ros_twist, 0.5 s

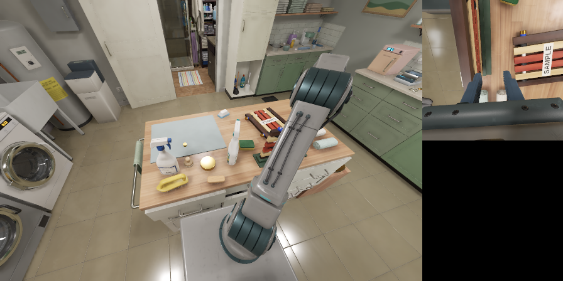R 455 -446 292, 0 0 -100, 100 9 0, 36. Base. Head -14 48. Camera 0 131 725, 65 -16 -74, -24 -97 0

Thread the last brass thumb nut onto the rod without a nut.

twist: {linear: {x: 0.130, y: 0.196, z: -0.051}, angular: {x: 0.01, y: 0.00, z: 0.50}}
gripper: {position: 0.036}
cmd_vel: {linear: {x: 0.000, y: 0.000}, angular: {z: 0.000}}
head: {pan: 0.00, tilt: 0.00}
